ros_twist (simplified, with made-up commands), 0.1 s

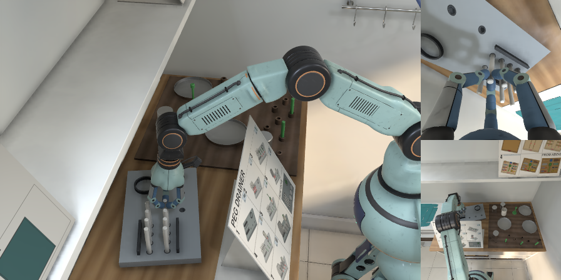R 632 182 116, 13 3 -99, -23 97 0, 5, tips 0 -11 144, 9 5 144, -9 6 144. Base. Camera 328 1128 1148, 14 -76 -64, -99 -17 -2

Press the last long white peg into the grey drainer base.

twist: {linear: {x: 0.001, y: 0.000, z: -0.035}, angular: {x: 0.00, y: 0.00, z: 0.00}}
gripper: {position: 0.023}
thumb: {thumb_x: 0.000, thumb_y: 0.000, thumb_z: 0.000}
index: {index_x: 0.000, index_y: 0.000, index_z: 0.000}
middle: {middle_x: 0.000, middle_y: 0.000, middle_z: 0.000}
cmd_vel: {linear: {x: 0.000, y: 0.000}, angular: {z: 0.00}}
